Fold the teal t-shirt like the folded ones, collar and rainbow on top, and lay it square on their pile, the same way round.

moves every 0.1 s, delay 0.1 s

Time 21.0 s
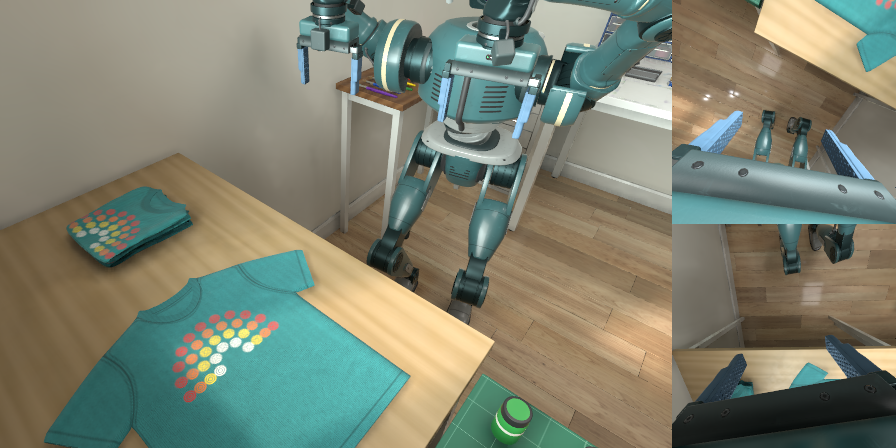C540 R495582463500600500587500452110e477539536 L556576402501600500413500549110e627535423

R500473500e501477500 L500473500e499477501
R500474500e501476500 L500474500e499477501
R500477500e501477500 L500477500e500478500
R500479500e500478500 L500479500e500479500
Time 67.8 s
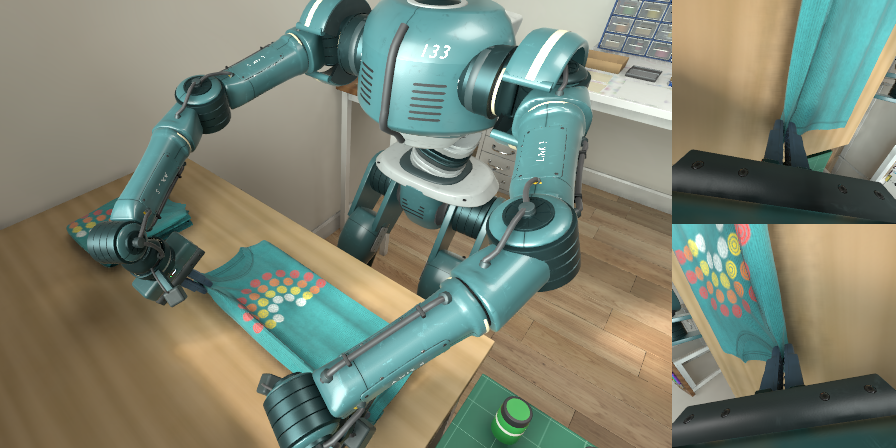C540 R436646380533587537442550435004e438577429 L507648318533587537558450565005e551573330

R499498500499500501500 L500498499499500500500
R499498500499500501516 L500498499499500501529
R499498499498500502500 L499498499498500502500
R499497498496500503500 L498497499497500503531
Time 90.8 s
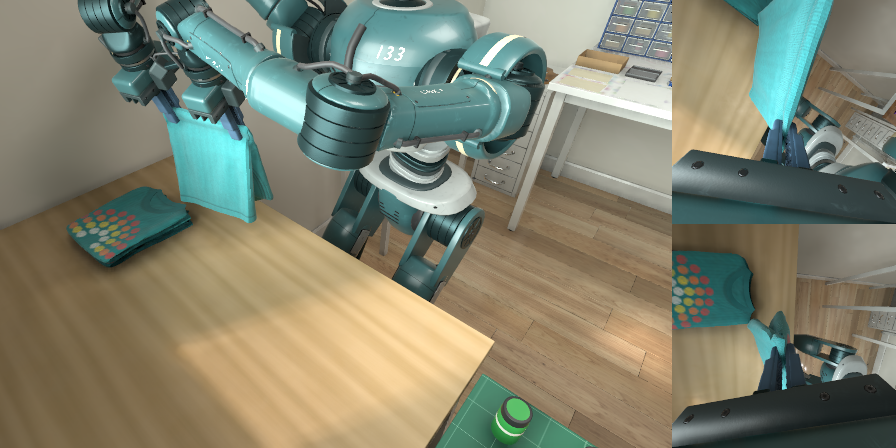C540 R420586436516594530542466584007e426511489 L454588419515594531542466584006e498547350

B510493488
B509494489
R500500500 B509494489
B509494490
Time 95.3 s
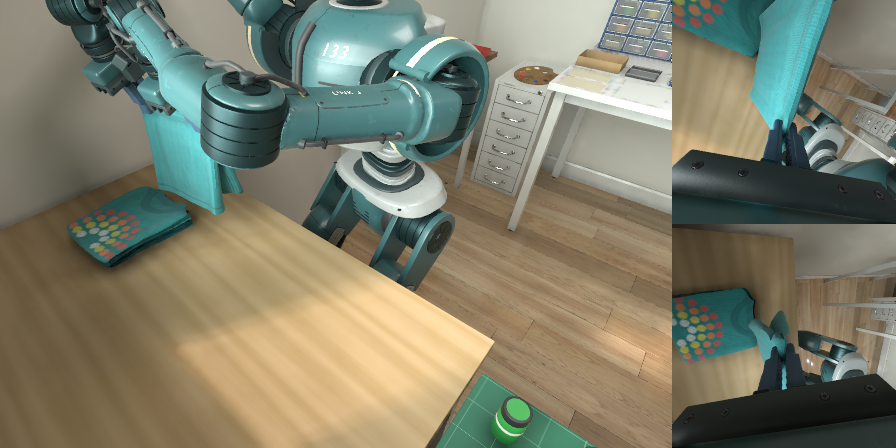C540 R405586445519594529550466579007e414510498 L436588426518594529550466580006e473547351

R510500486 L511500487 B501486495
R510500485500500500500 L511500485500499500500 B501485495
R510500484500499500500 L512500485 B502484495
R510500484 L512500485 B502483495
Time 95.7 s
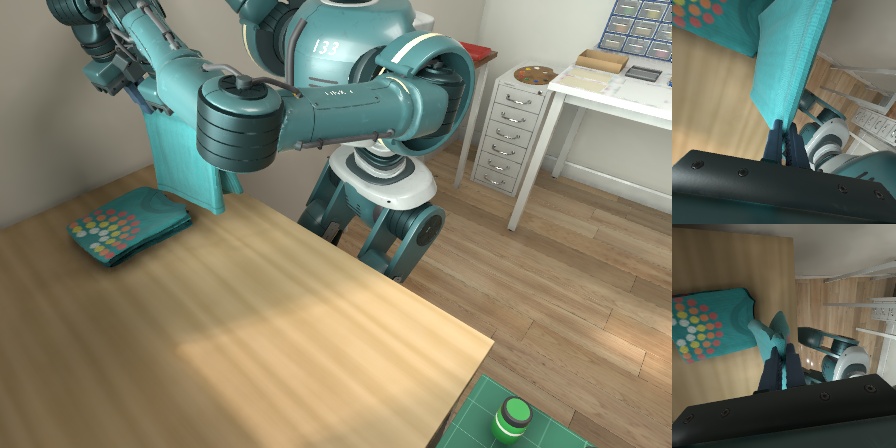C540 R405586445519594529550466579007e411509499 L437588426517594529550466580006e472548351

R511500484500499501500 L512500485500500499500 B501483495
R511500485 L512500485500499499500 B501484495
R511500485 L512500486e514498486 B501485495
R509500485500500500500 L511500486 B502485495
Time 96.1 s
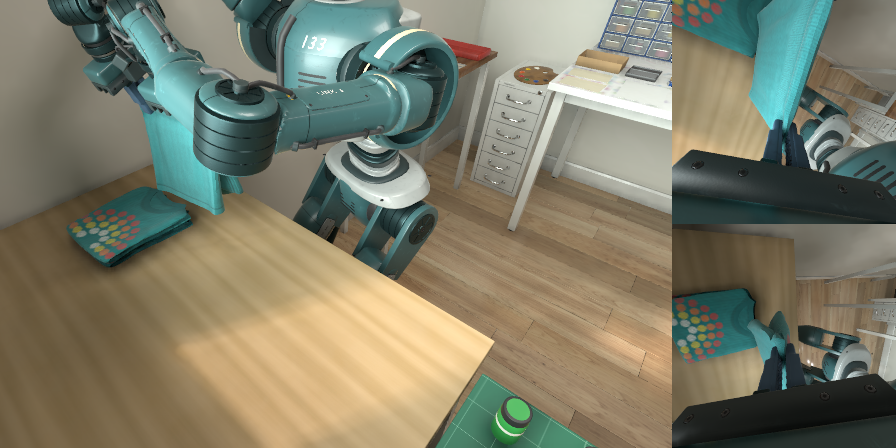C540 R405586446518594528550466580007e408508499 L437588426518594529550466579006e471549350

R508500487500499500500 L509500487500500500500 B501486496
R507500489 L508499489 B501488496
R507500490 L508500491500499500500 B501490497
R506500492 L507500492 B501492497
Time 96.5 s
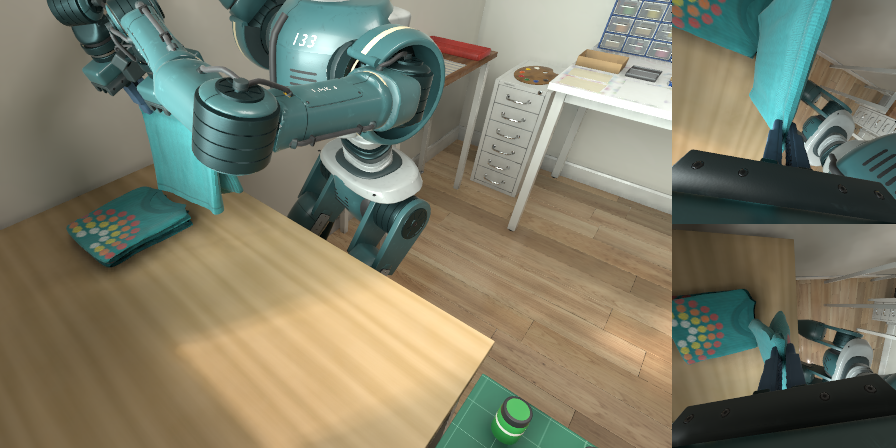C540 R405586446518594528550466580007e405507499 L436588426518594529551466579006e471549350

R503500494 L504500494 B500494498
R502500497500500500500 L503499496 B500496499
hold
R500500499
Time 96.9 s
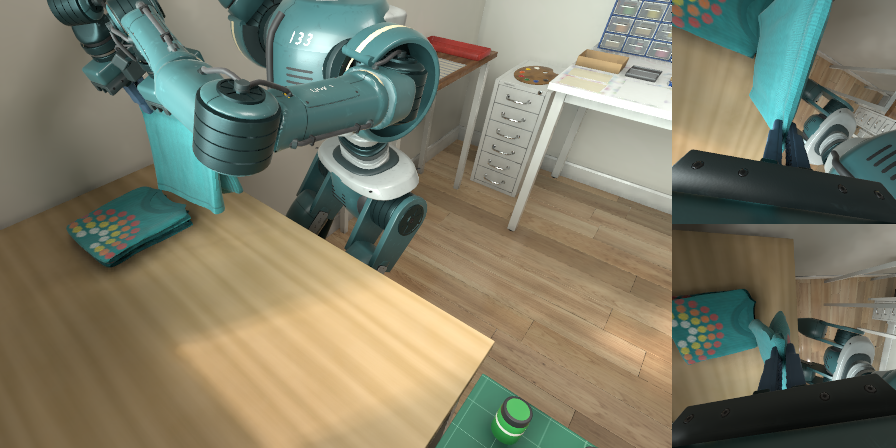C540 R405586446519594528551466579007e404507500 L436587426518594529550466579006e471549351

hold
hold
hold
R500500500
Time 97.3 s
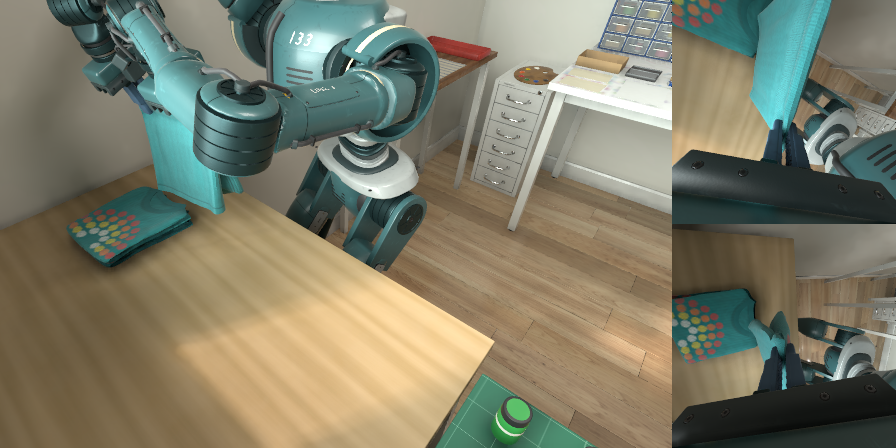C540 R405586445519594528550466579007e404507499 L437587426518594529550466579006e471549351

hold
hold
hold
hold
R496500505501501500500e494506505 L496500503501502499500
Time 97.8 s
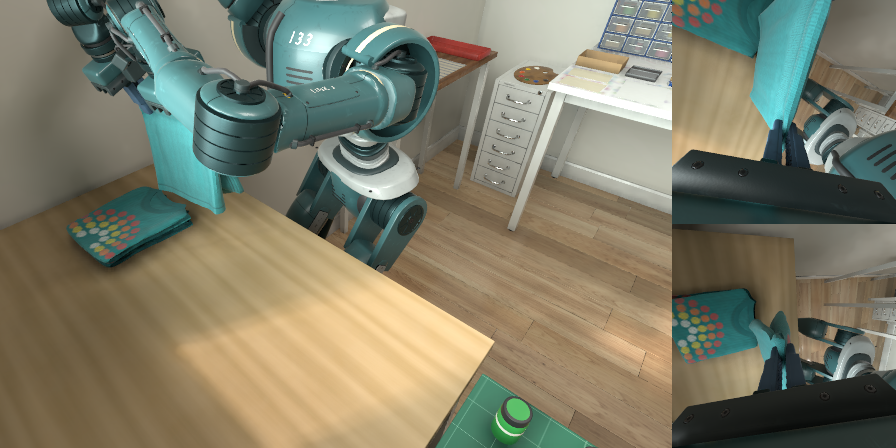C540 R405586445518594528550466579007e404507499 L437587426518594529550466579006e471549351

R491501510502502499500e488512510 L491501506502503498500
R488502514503503498500e485516513 L487502509502503498500
R487503514503504498500e485517513 L486503510502503498500
R487503515503504498500e485518514 L485503511503504498500
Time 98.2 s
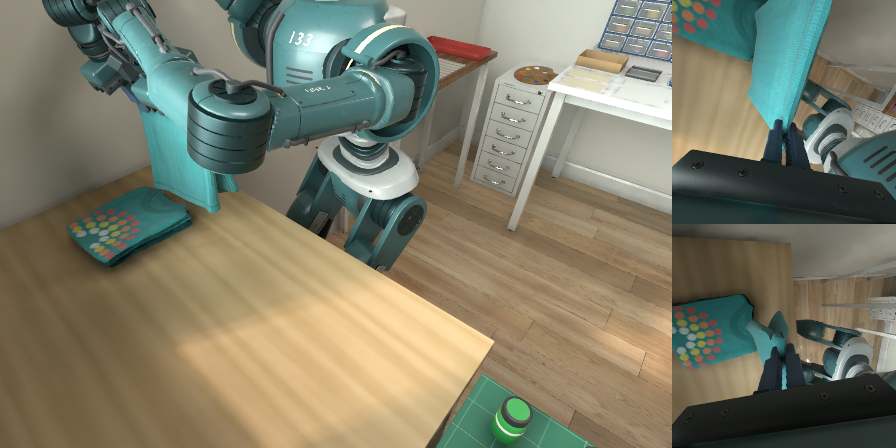C540 R402587449521593530552464577007e400511503 L433588428521593530552463577006e468550353

R486504516504504498500e487518514 L484504512504504498500
R486505516504503498500e490515512 L483505513503504498500
R486505515503503498500e491515511 L484506512503504498500
R487506515503503498500e491515512 L485506511503503498500
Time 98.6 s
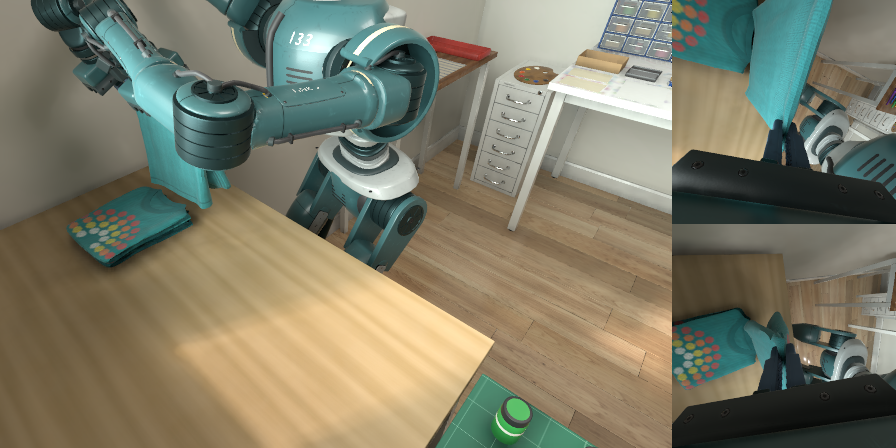C540 R397588455525591533554459573007e395519509 L428589433525591533554459573006e462552359

R486509517503504498500e492514511 L484507512503503498500
R485510517502503497500 L483508514502503498500
R484510518501503497500 L483508514501502498500
R496502504499500500500 L497500504498500499500 B500500500
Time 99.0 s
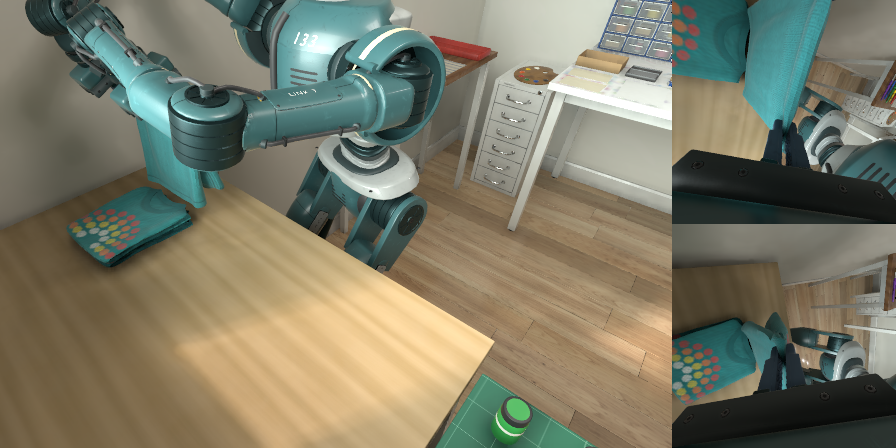C540 R394590458527589537556455569007e392523511 L423592436529589536556454568006e457555365

B500500500
R497501503498501500500 L497498503 B500500500
hold
B500500501
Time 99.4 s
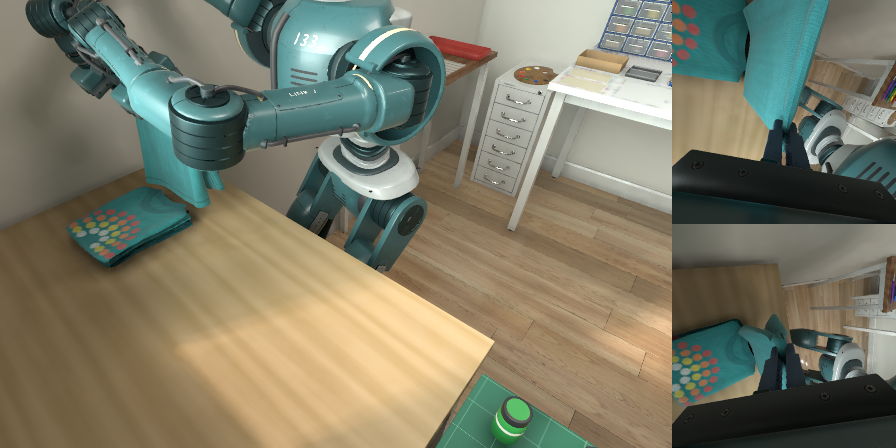C540 R394590459526589537555454570007e392523511 L423591436528589535556455569006e457555365

R493504505500501499500
hold
hold
R493504504 L494502503500500499500
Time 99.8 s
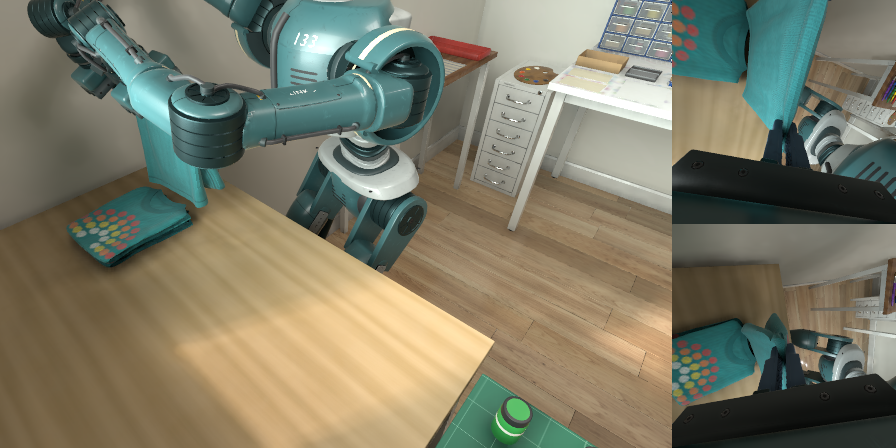C540 R394590459526589537554455571007e392523511 L423591436528589535556455569006e457555365

R493504504500500499500
hold
R493504503500501499500e502496499
Re505491497
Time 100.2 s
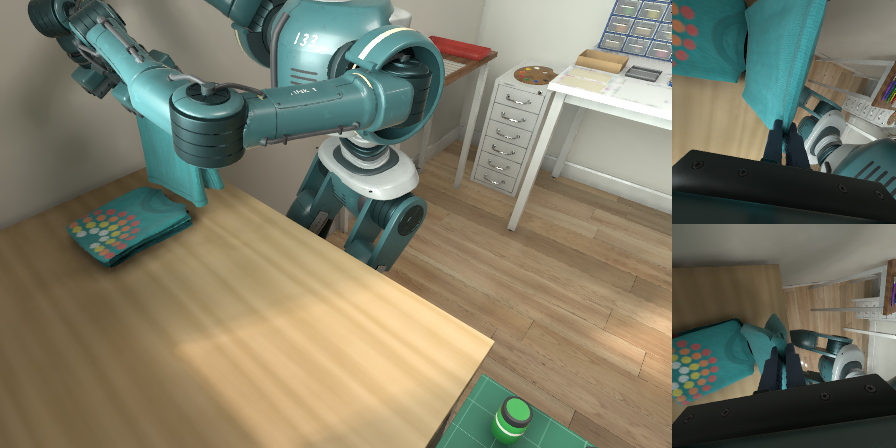C540 R394590459525589537554455571007e392523510 L424591437528589535556455569006e457555364

hold
R493504503500502499500e510484494
R494504502500500499500e500500500
R495503501 L495502501
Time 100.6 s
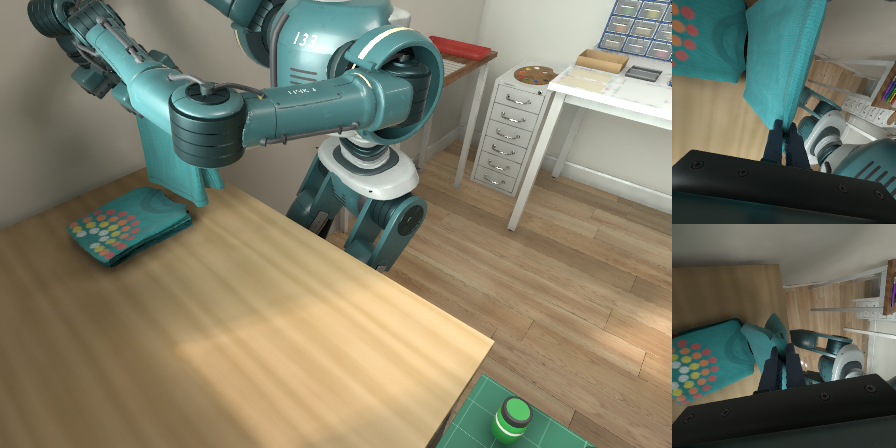C540 R394590459526589537554455571007e393523510 L423591437528589535556455569006e457555364

hold
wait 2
Re503495499
Re509485495
R495503501
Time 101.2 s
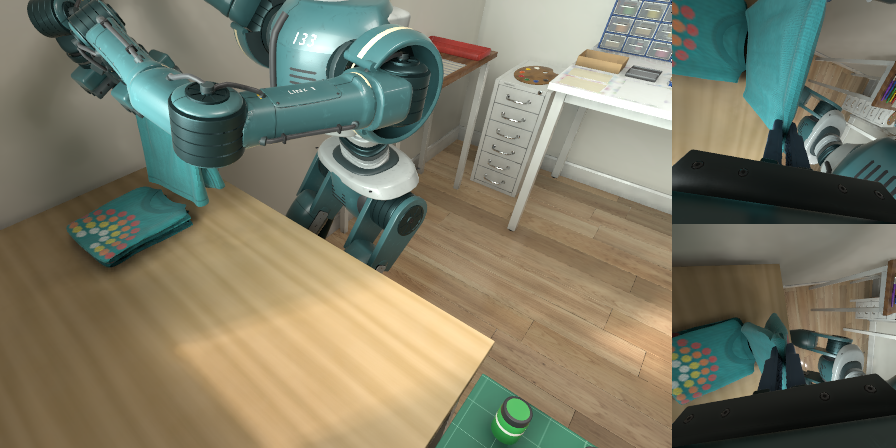C540 R394590458525589537554455571007e393522509 L423591437528589535556455569006e458555364

hold
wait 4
B500502500
B499509500
B497516500
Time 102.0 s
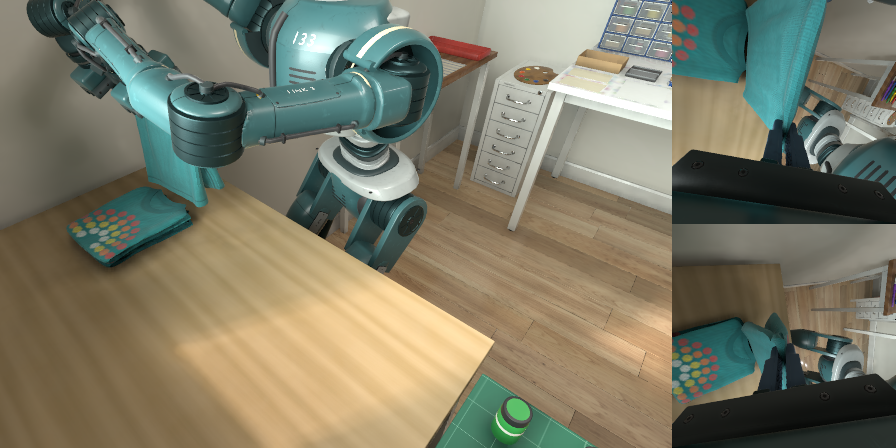C540 R394590458525589537554455571007e393522509 L423591436529589535556455569006e458555364

B496521500
B497519500
B498512500
hold
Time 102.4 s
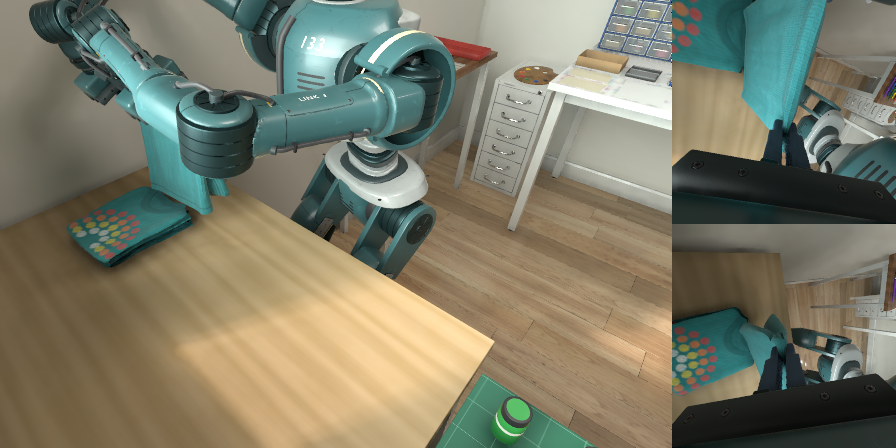C540 R399590452526589537553455571007e397522504 L428591430529589535556455569006e462555358

hold
hold
hold
hold
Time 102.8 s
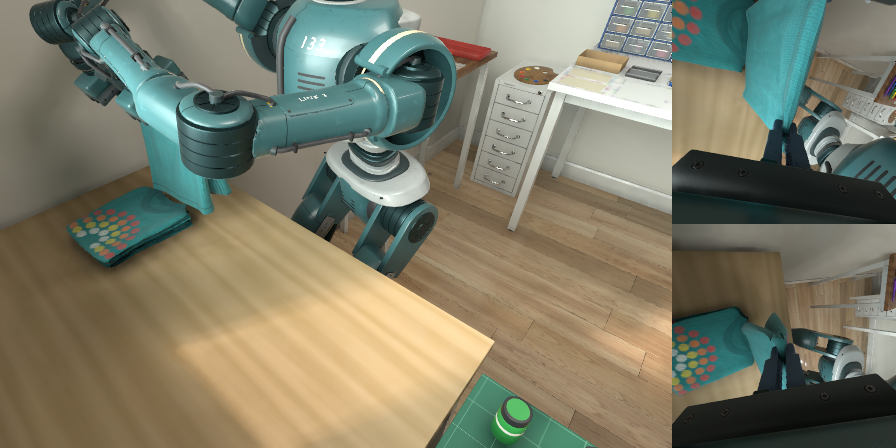C540 R398591452526589537553455571007e398522503 L428591431529589535556455569006e463555358

hold
hold
hold
hold
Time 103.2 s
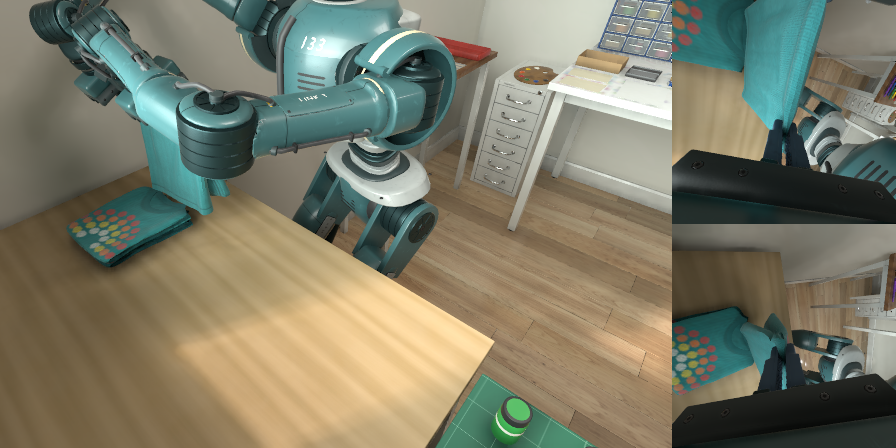C540 R398591452526589537553455571007e398522503 L428591431529589535556455569006e463555358

R500499500e501502501 L500499500e500502501
Re502505501 Le500504501
Re503508502 Le500506502
Re504510502 Le500507502
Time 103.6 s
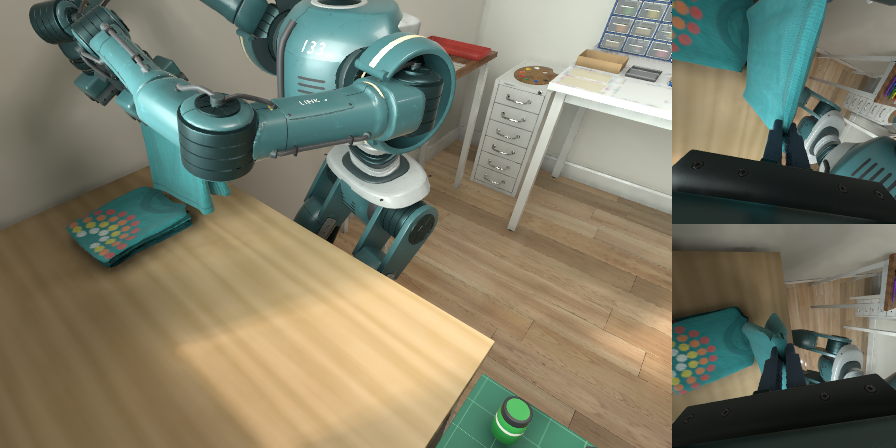C540 R398591452526589537553455571007e398523503 L428591430529589535556455569006e463556358

Re505512502 Le500508503
Re505513501 Le500509503
Re505514501 Le500510503
Re505514501 Le500510504
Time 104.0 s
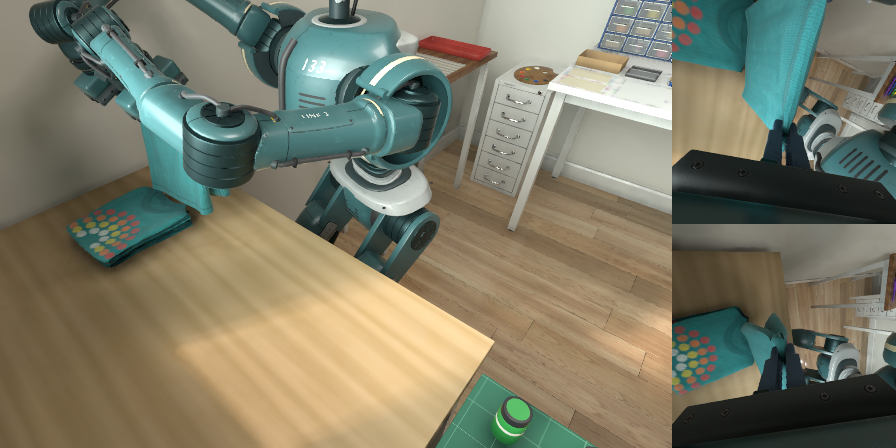C540 R398591452526589537553455571007e400528504 L427591430529589535556455570006e463559359

Re505513500 Le500510504
R500500499e504512500 Le500509503
Re503510499 L501500500e500508503
Re503509500 Le500506502
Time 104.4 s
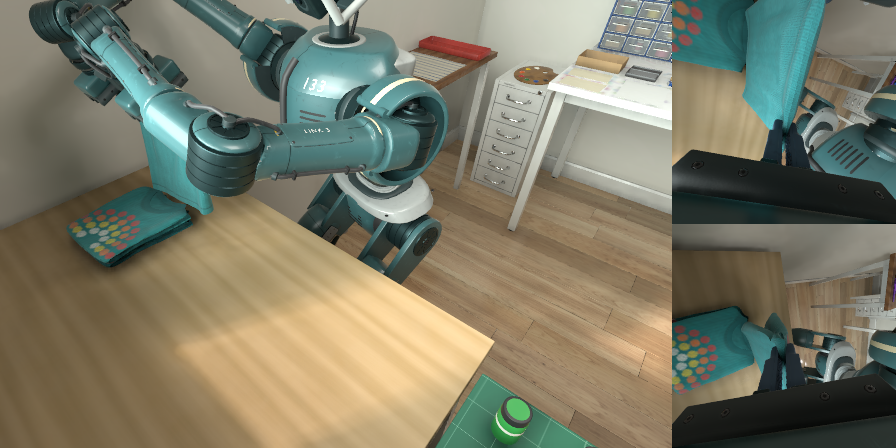C540 R399591452526589537553455572007e402534504 L427591430529589535556455569006e463563360

R500501500
hold
hold
hold
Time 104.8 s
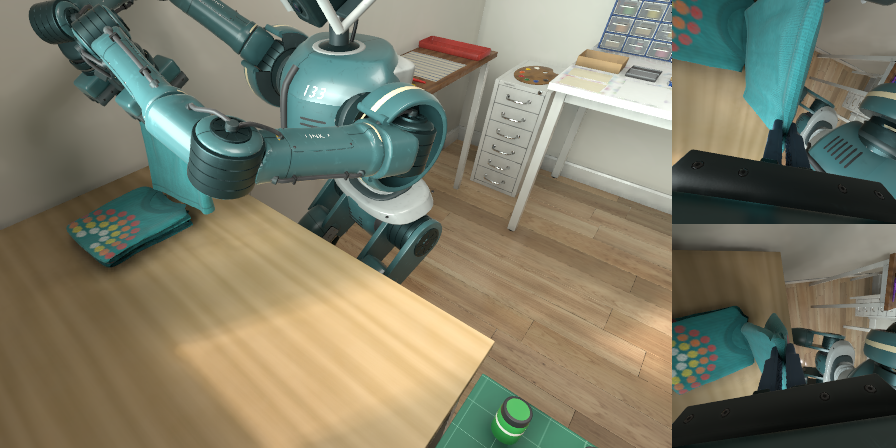C540 R399591452526589537553455571007e403536504 L428591430529589535556455570006e463564361

hold
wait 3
R495500505500502500500 L497502503500499500500
R490500509500503499500 L493503505501498501500
R488501512499503499500 L490504508501500501500
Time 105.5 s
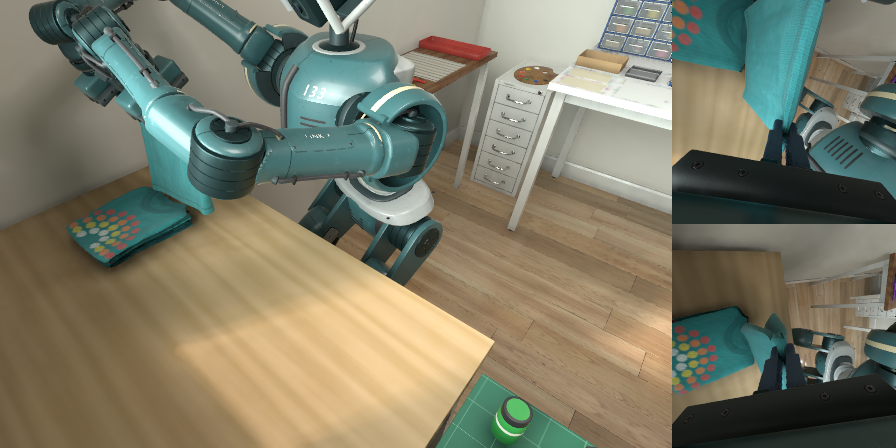C540 R398591453526589537554455571007e403536505 L427592431529589535555455570006e463564361

R488503513500503500500 L488503510
R488503513 L487503511500502500500
R487503513500502500500 L487503510
R488503511 L488503509500502500500
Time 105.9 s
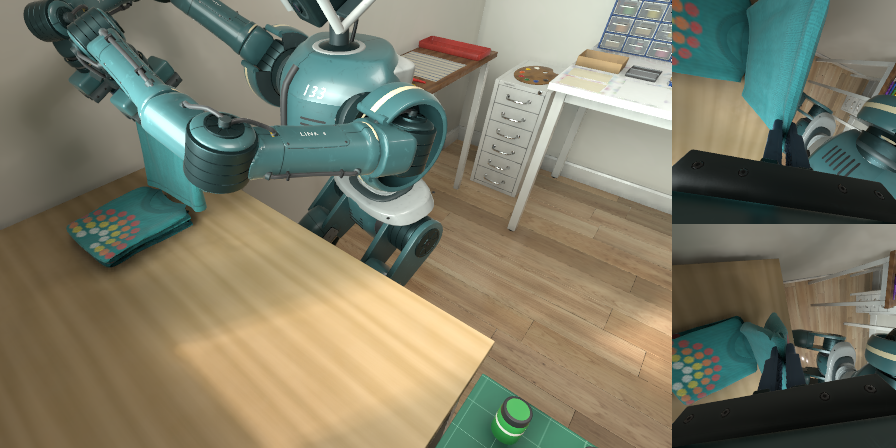C540 R393592458528589535556455569007e402538509 L422593435528589536556455569006e460565366

R491502510 L490502508
R495501506501501500500 L494501505
hold
hold
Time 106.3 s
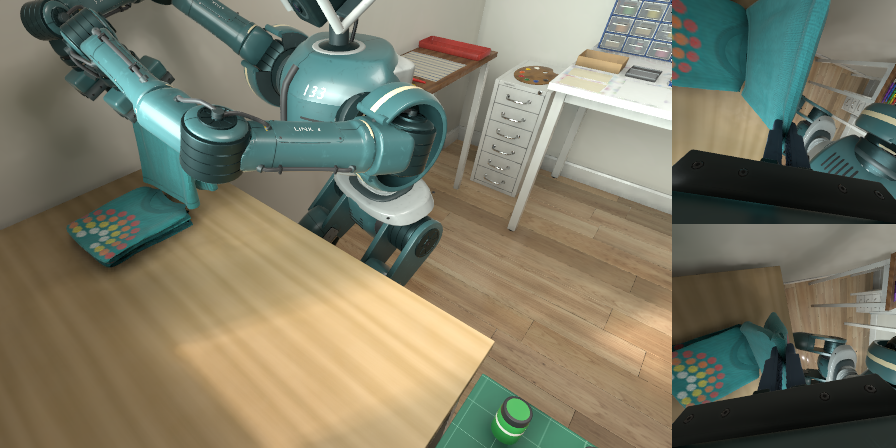C540 R389593462529589535557455569007e401540512 L418594438529589535557454568006e457565371

L501500499
hold
hold
hold
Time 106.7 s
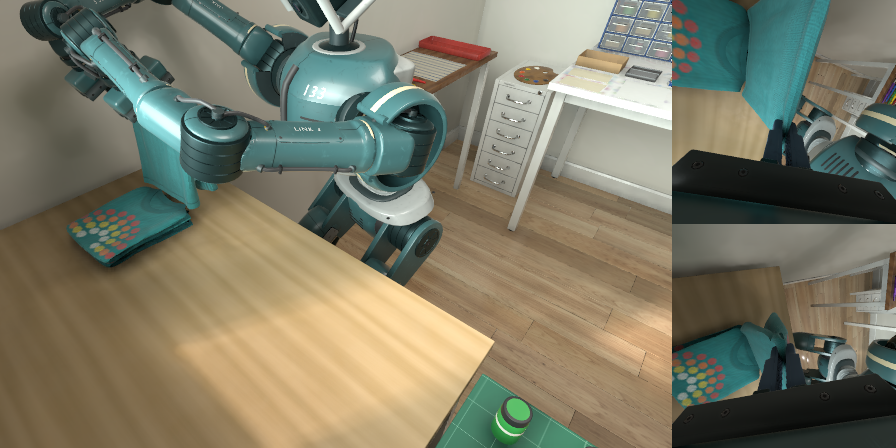C540 R389593462529589535557454568007e401540512 L418594438529589535557455569006e457565371

hold
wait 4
R498505499 L499505499
R497511498 L498511497
R496513496 L496513496
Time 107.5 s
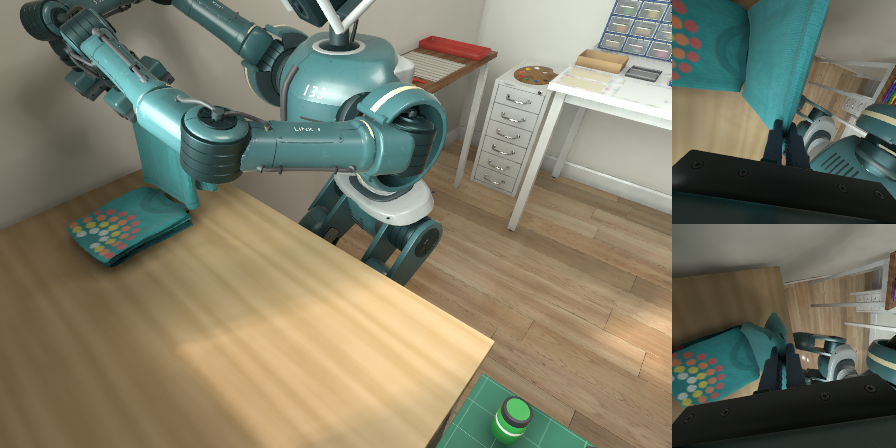C540 R389593462529589535557454568007e401540512 L418594438528589535557455569006e457566371

R495511495 L495512494
R493509492500500501500 L493509491
R490508489 L491508488
R488508486 L489508486
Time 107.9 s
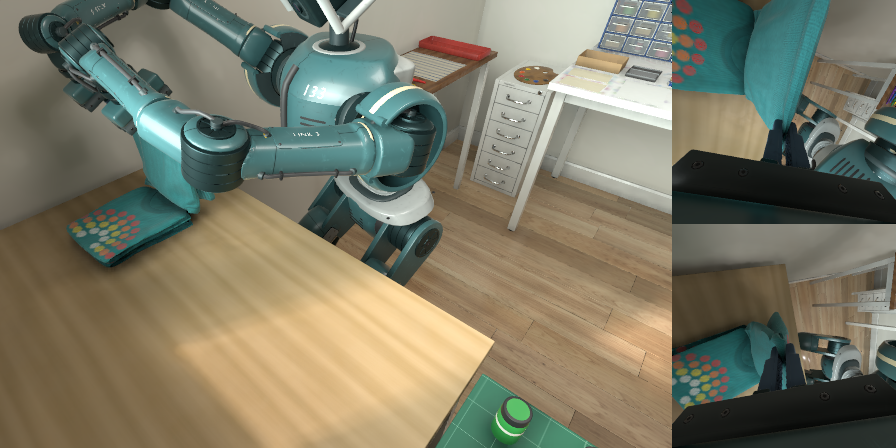C540 R387598460529589535557454568007e399542509 L416599436529589535557455569006e457569370

R487508485 L488508485
R488509485 L488509485
R488510486 L489510485
R488511486500500501500 L489511485499501500500
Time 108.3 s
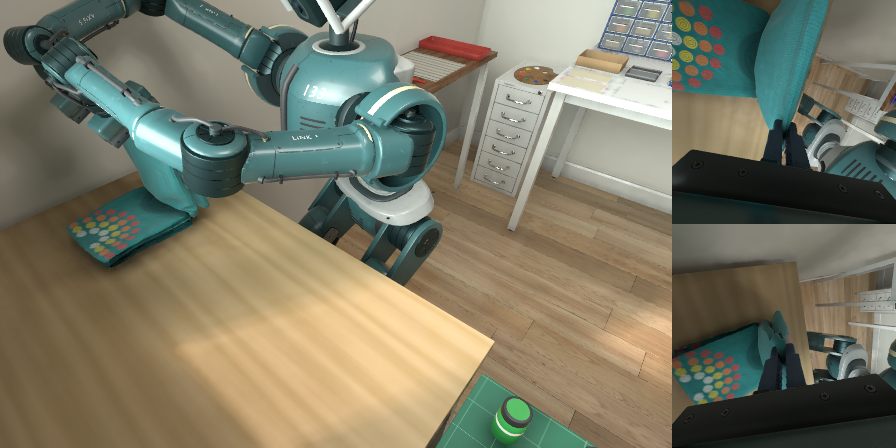C540 R382601453529589535557454568007e397544502 L411603430529589535557454568006e457571370

R488511485499500501500 L488512485
R488512486499500501500 L489512485499500501500
R488513486499500502500 L489513485498500502500
R488514486498500502500 L488514485e498501503
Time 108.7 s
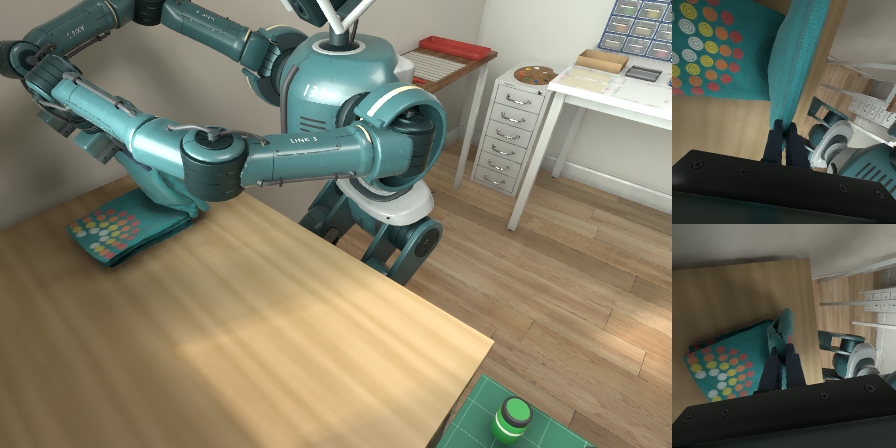C540 R377606448529590534558456569007e396547495 L406608424528589534557455569006e456573371

R488514486498500502500 L488514486498501501500
R488515486498500502500 L488514486498500502500
R488514486498500502500 L489514486497500502500
R488515487497500502500 L490516486497500502500
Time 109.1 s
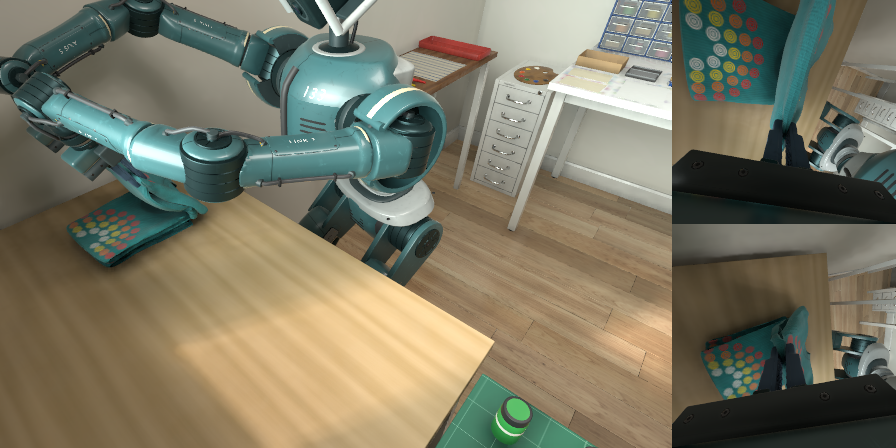C540 R373611442527591532558458570007e395551489 L402613419527591532558458570006e455574372

R488515487497500503500e500506488 L489516487497501503500
R489516487497500503500 L489516487497500503500
R489515487497500503500 L490515487497500503500
R489515488497500503500 L490515487497500503500
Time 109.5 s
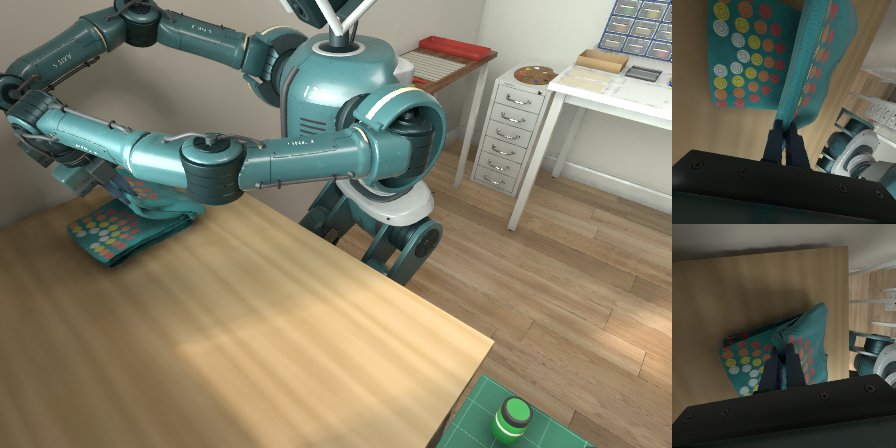C540 R368619436523593528559463572007e394555483 L397620412523593528560463571006e455576373

R490514488497501503500 L490514488496500503500
R490514489497501503500 L490514488496500502500
R490513489497500503500 L490514489497501502500
R490513489497500503500 L491513489497501502500
